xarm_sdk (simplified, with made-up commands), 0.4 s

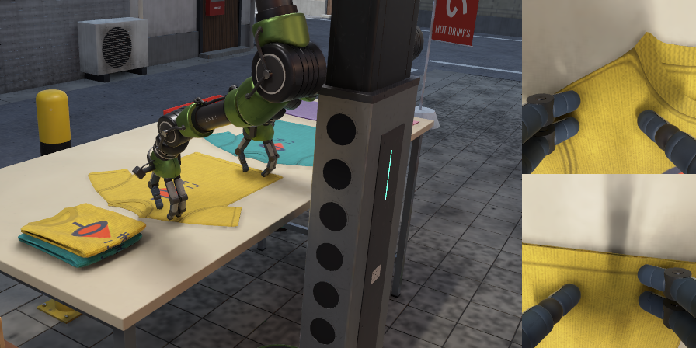R 288 -197 18, 0 5 -100, -98 -19 -1, 45, tips 0 -31 145, 12 31 146, -12 31 146. L 296 167 18, 0 -5 -100, 97 -24 1, 45, tips 0 31 145, 12 -30 146, -12 -31 147. Base. Camera -601 1137 603, 51 -78 -35, -83 -56 4
right.set_servo_cartesian([287.9, -196.9, 18.1, -179.6, 2.8, -79.1])
right.set_gripper_position(301)
right.move_thumb(0.0, -31.2, 145.3)
right.move_index(11.5, 30.5, 146.1)
right.move_middle(-11.5, 30.5, 146.3)
left.set_servo_cartesian([296.2, 166.8, 18.1, 179.2, 2.9, 76.1])
left.set_gripper_position(301)
left.move_thumb(0.0, 31.2, 145.2)
left.move_index(11.5, -30.5, 146.1)
left.move_middle(-11.5, -30.6, 146.6)
base.move(0.0, 0.0, 0.0)

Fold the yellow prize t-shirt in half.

right.set_servo_cartesian([287.5, -196.4, 15.9, -179.6, 2.8, -79.1])
right.set_gripper_position(75)
right.move_thumb(0.0, -11.3, 139.9)
right.move_index(11.5, 15.3, 143.0)
right.move_middle(-11.5, 14.9, 142.8)
left.set_servo_cartesian([295.8, 166.6, 15.8, 179.0, 2.9, 76.0])
left.set_gripper_position(81)
left.move_thumb(0.0, 12.3, 140.2)
left.move_index(11.5, -15.4, 143.4)
left.move_middle(-11.5, -14.8, 142.9)
base.move(0.1, 0.0, 0.0)
